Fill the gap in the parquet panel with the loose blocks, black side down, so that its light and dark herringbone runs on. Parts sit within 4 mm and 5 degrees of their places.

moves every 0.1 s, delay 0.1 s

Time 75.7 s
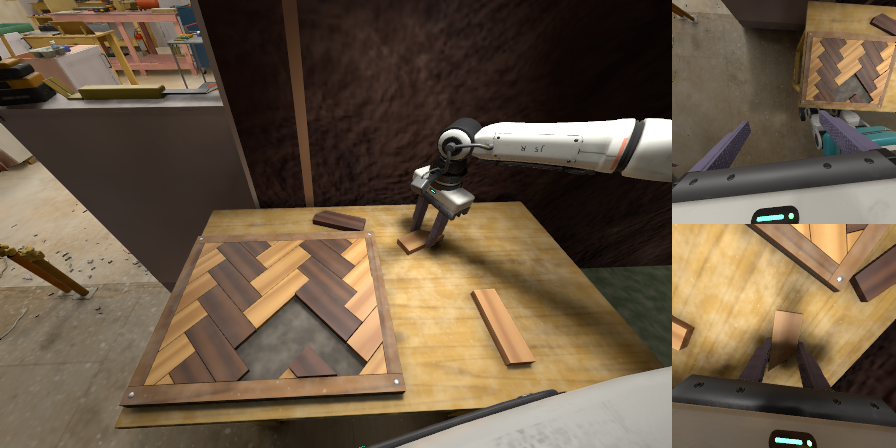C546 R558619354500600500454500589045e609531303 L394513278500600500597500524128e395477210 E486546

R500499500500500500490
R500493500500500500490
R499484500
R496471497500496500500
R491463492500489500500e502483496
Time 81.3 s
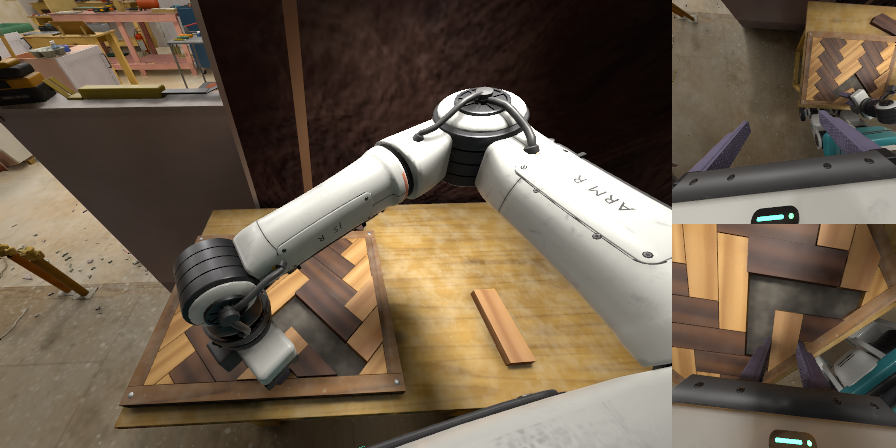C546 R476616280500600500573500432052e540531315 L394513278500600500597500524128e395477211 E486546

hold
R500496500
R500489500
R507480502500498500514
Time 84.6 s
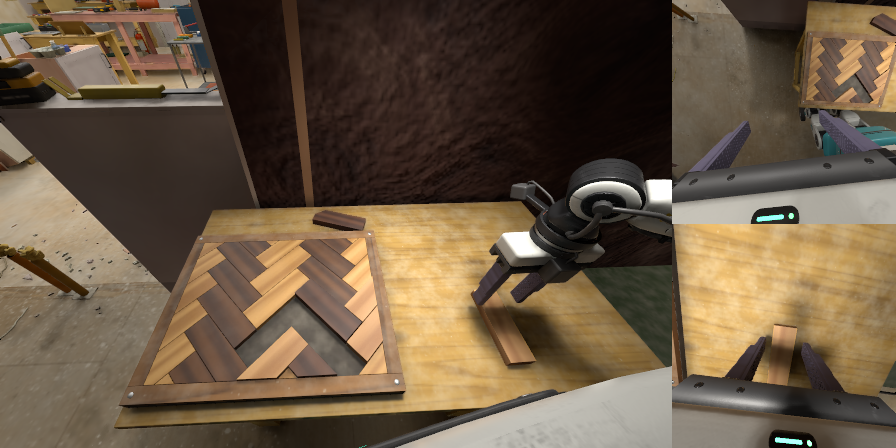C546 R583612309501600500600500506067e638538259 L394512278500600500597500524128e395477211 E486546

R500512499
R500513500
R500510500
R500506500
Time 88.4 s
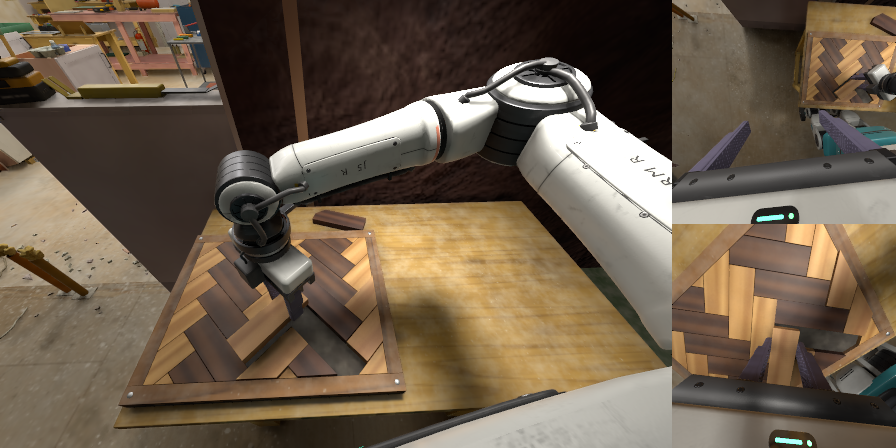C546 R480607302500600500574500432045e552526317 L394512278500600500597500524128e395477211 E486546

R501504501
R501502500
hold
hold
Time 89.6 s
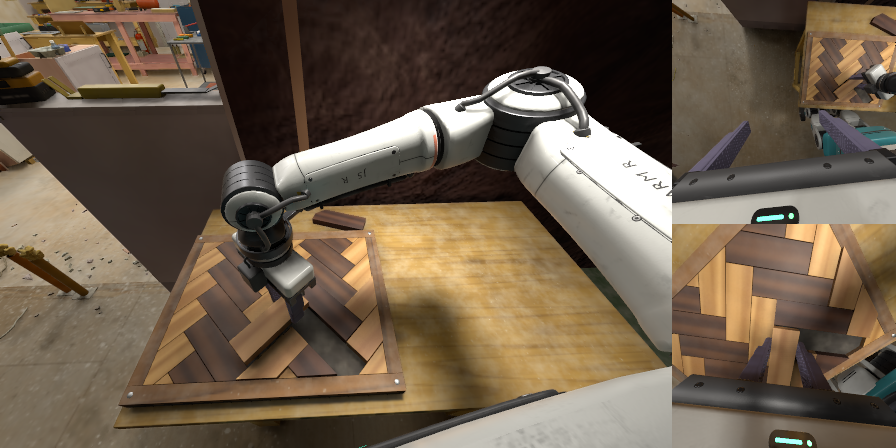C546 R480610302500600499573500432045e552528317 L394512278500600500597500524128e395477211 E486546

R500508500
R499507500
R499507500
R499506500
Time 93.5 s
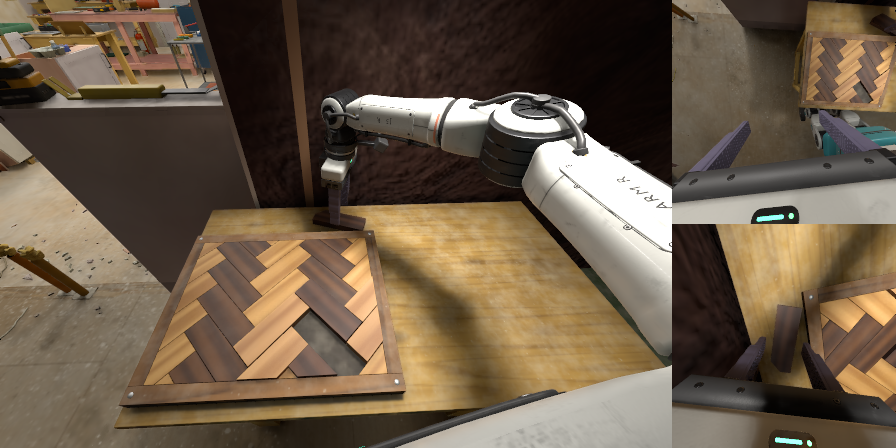C546 R505612370500600500471500404067e558534318 L394512278500600500597500524128e395477211 E486546

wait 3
R500505499
R500509499
R500511500
R500511500
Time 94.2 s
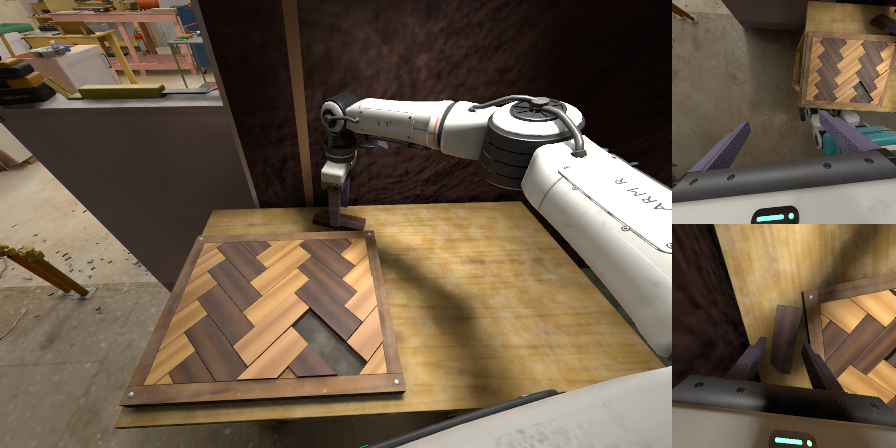C546 R505614370500600500471500404067e558535318 L394512278500600500597500524128e395477211 E486546

R499508499
R499505500500500500460
R500502500500500500460
R500501500500500500460
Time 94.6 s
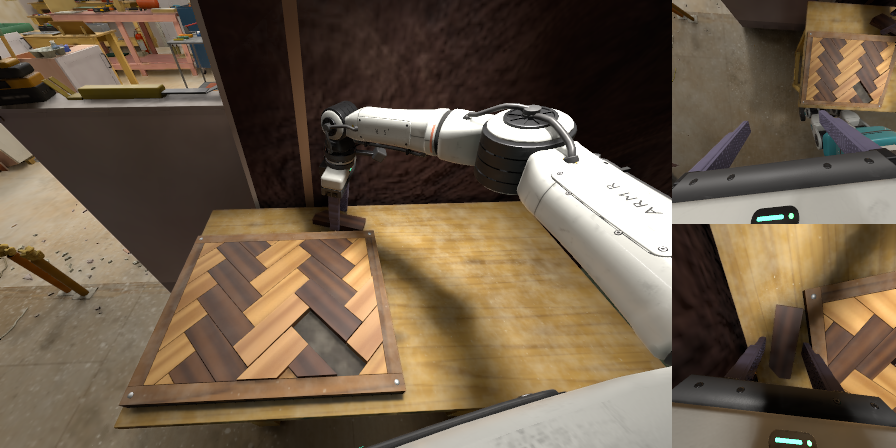C546 R505618370500600500471500404067e558537318 L394512278500600500597500524128e395477211 E486546

hold
hold
R500500500500500500460
R500499500500500500490
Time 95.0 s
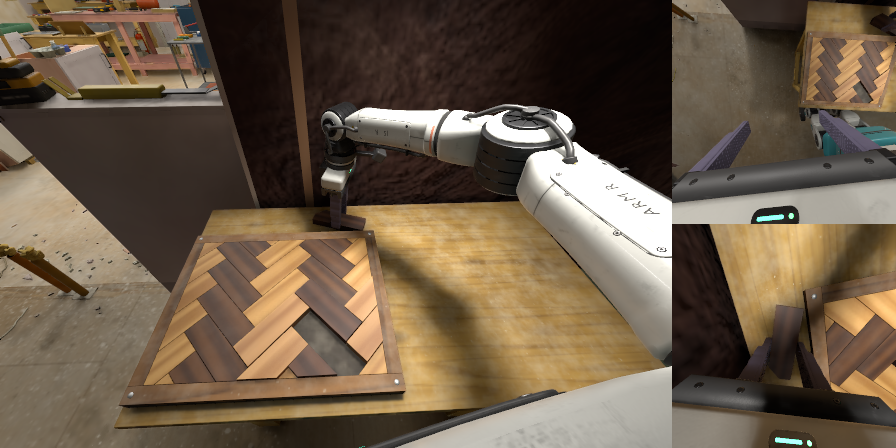C546 R505618370500600500471500404045e558537318 L394512278500600500597500524128e395477211 E486546

R500493500500500500490
R500485499500499500490
R499472496500496500500
R499464490500491500500
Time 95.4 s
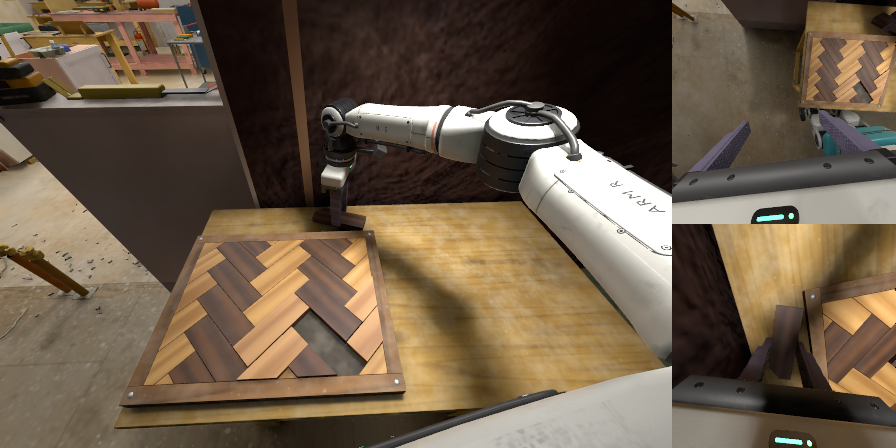C546 R505615370500600500471500404045e558536318 L394512278500600500597500524128e395477210 E486546

R499470476500478500500
R498482463500465500500e523485499
R497491458499460500500e523488497
R497495456499458500500
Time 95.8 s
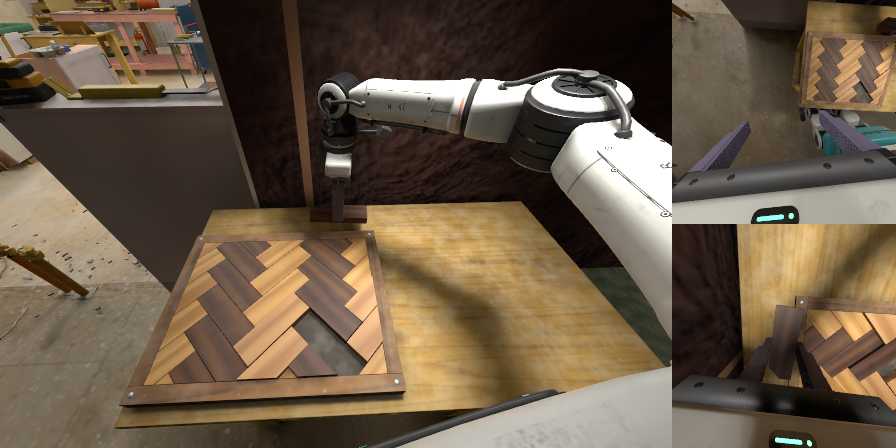C546 R504603360500600501503501400045e566528318 L394512278500600500597500524128e395477211 E486546

R497497455499458499500
R497497455499458499500
R496498455499458500500
R496499456499458500500
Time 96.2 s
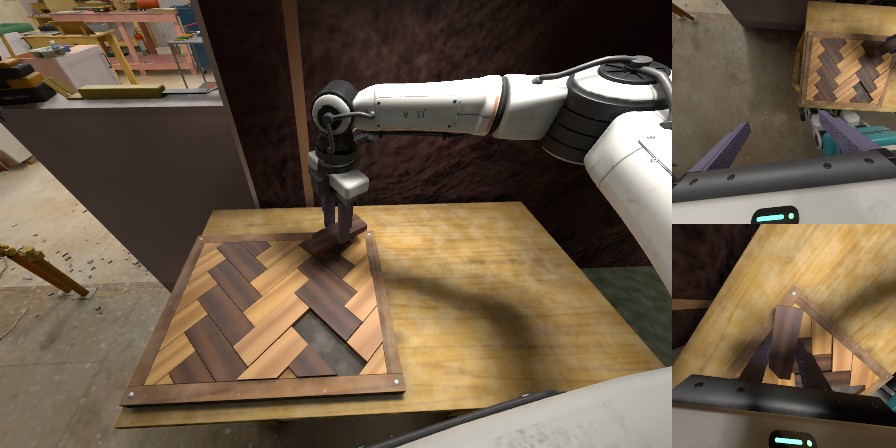C546 R503601340500600501562500422045e573526317 L394513278500600500597500524128e395477211 E486546

R497499456499458500500
R497500455499458500500e502496499
R497501455499458500500
R496501456499458499500
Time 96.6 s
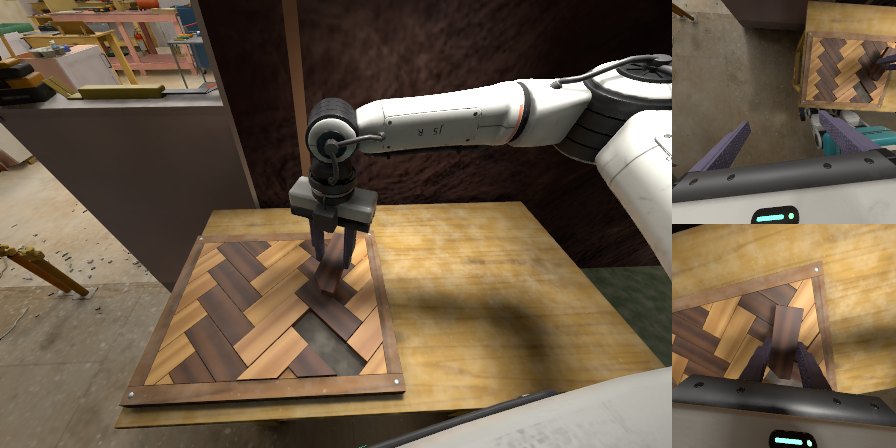C546 R501601321500600501597500475045e576525316 L394513278500600500597500524128e395477211 E486546

R497501456500458499500
R497502457500459500500
R497503459499461500500
R497505462499465500500
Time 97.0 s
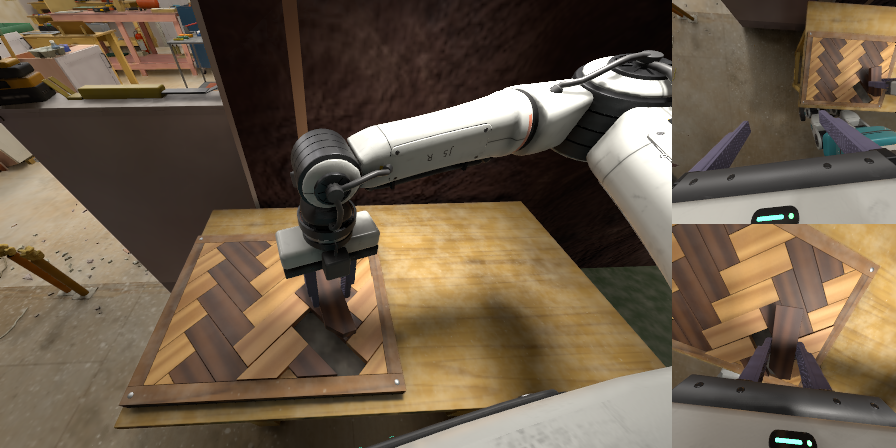C546 R500601302500600501592500538045e573525317 L394512278500600500597500524128e395477211 E486546

R498509472499474500500
R498512483499483500500
R499512492500492500500e494503501
R500510498500498500500
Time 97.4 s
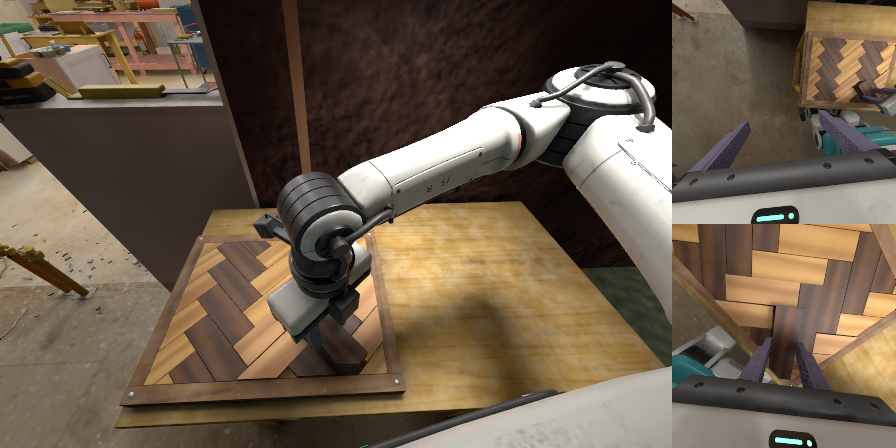C545 R499605289500600500569500572045e567528318 L394512278500600500597500524128e395477211 E486546

R500506500
R500504501
hold
R500500500
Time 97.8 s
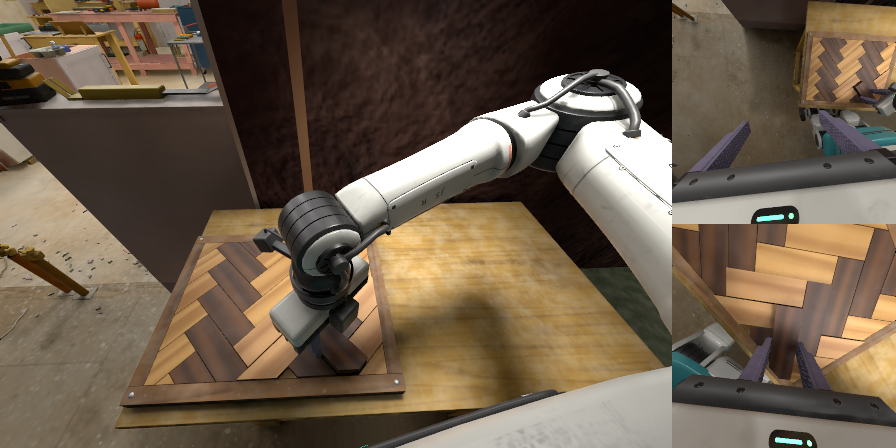C546 R499608288500600500568500574045e567529318 L394513278500600500597500524128e395477210 E486546

hold
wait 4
R500502500
R500505500
R500507500
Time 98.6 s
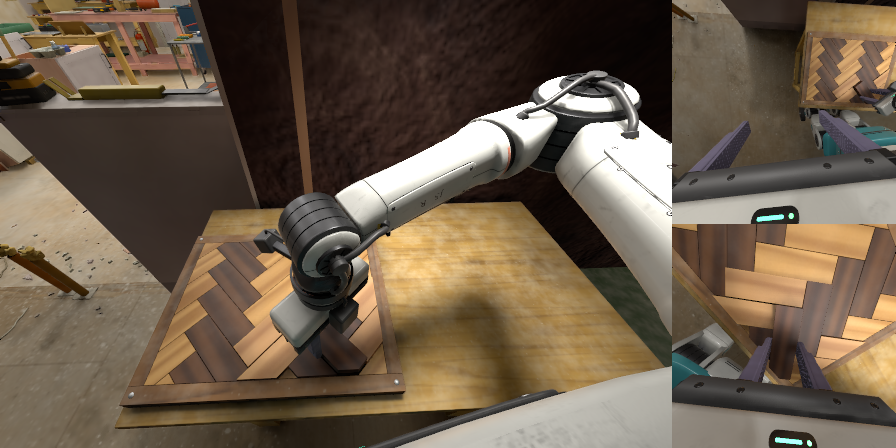C546 R499609288500600500568500574045e567529318 L394513278500600500597500524128e395477210 E486546

R500507500
R500507500
R500507500
R500506500
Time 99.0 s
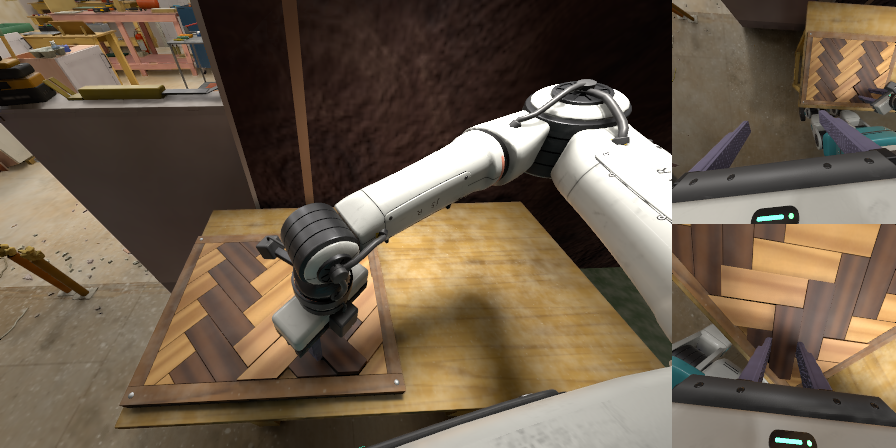C546 R499613288500600500568500574045e566531318 L394513278500600500597500524128e395477210 E486546

R500504500
hold
hold
R500500500500501500510
R500500500500501500508
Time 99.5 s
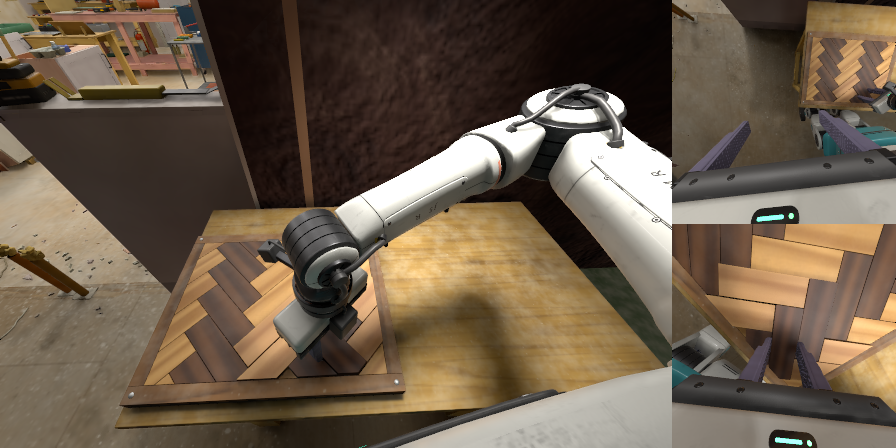C546 R499614288500600500568500574045e566532318 L394513278500600500597500524128e395477210 E486546

R500500500500500500500
hold
hold
hold
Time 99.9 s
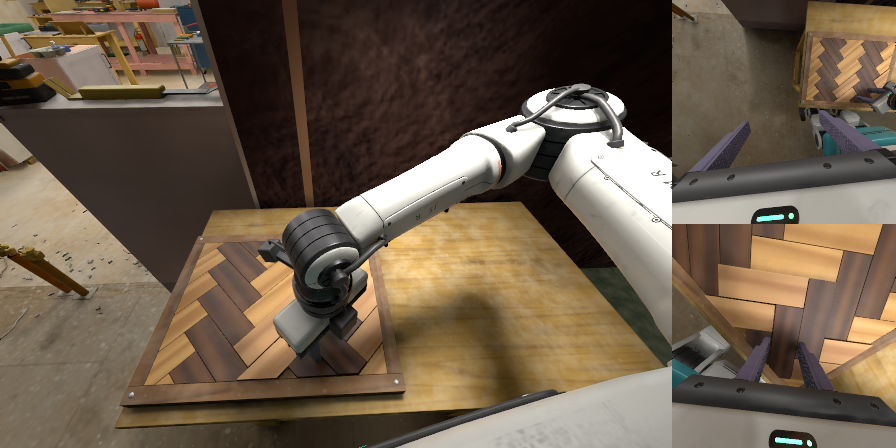C546 R499614288500600500568500573053e566532318 L394513278500600500597500524128e395477210 E486546

R500499500
R500493500
R502484500
R508472502
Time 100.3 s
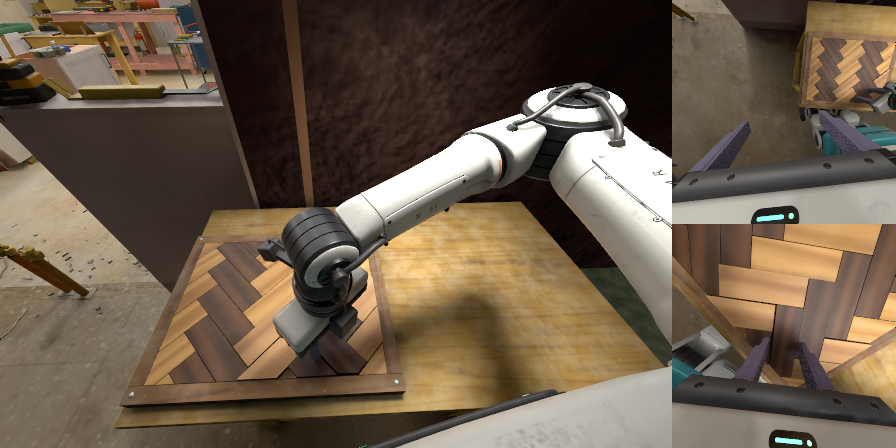C546 R499613288500600500568500573053e566531318 L394513278500600500597500524128e395477210 E486546

R516464505500500500540
R528464508500500500540
R538468510500500499540
R544472512500500499540
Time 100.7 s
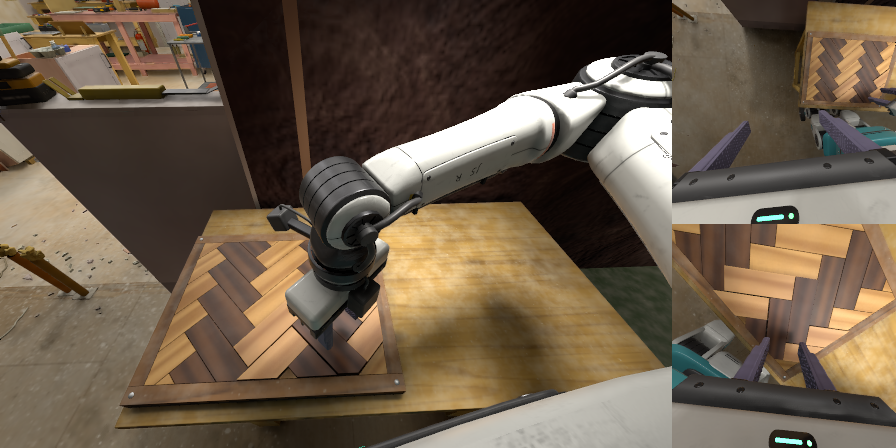C546 R506599290500600500568500573053e577524316 L394513278500600500597500524128e395477210 E486546

R544476512500500500540e553491478
R539479511500500500540
R533483509499500499529
R522489506
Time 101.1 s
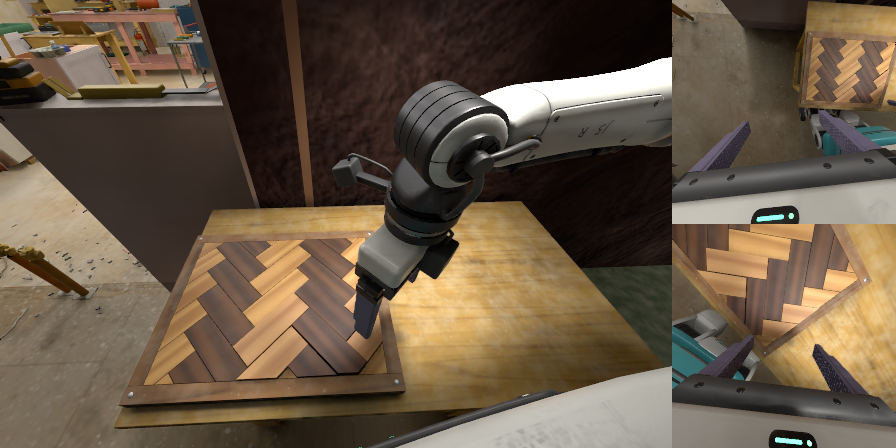C546 R524587296499600501568500573120e599520307 L394512278500600500597500524128e395477211 E486546

R513494503
hold
R501499501
hold
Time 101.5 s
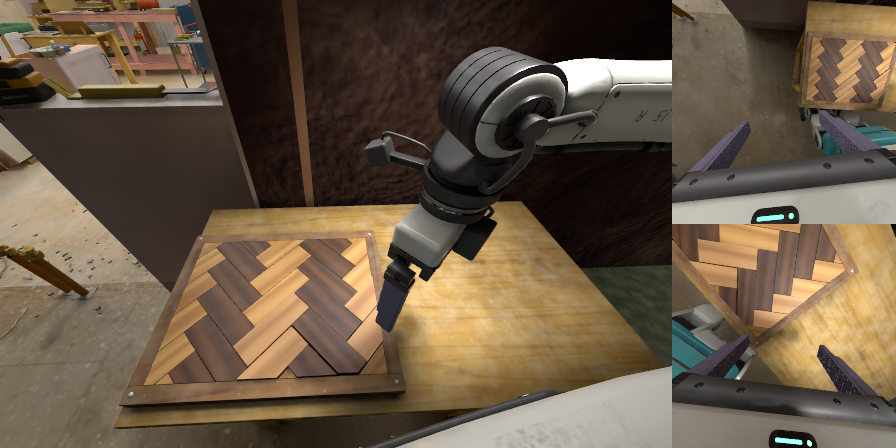C546 R531584297500600500568500573128e606521303 L394512279500600500597500524128e395477211 E486546

R500500500
hold
hold
hold
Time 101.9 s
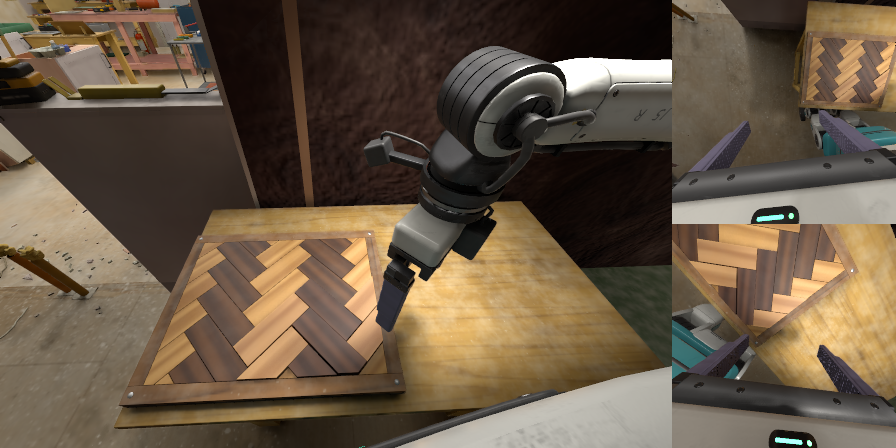C546 R531584297500600500568500573128e606520303 L394512278500600500597500524128e395477211 E486546

hold
hold
hold
hold
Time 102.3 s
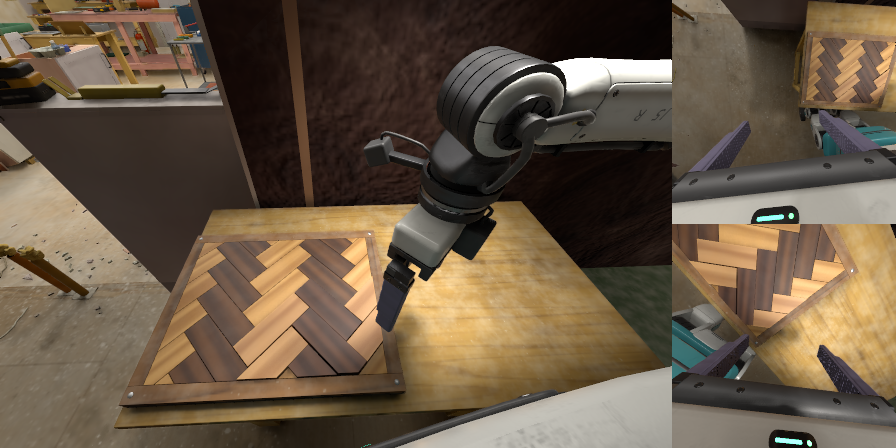C546 R531584297500600500568500573128e606520303 L394512278500600500597500524128e395477211 E486546

done
